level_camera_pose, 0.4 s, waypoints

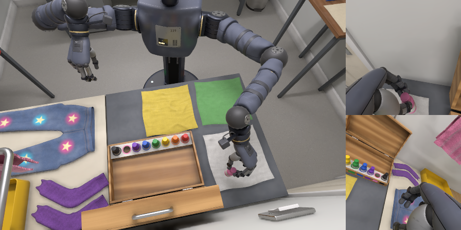R -308 590 453, 0 100 0, -12 0 -99, 38, tips 15 20 125, 24 73 125, 6 73 125, -10 40 66, -22 39 59. L 217 725 107, -25 93 -28, -73 1 68, 13, tips 16 -31 125, 23 -59 126, 7 -60 125, -10 -43 56, -22 -42 51. Base. Camera 863, -1 91 42, 100 1 0
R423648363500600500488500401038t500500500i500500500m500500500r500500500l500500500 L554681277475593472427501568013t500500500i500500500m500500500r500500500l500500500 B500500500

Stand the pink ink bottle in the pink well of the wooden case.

L542677288469593479444500583000t502485496i499507498m499508497l501500500
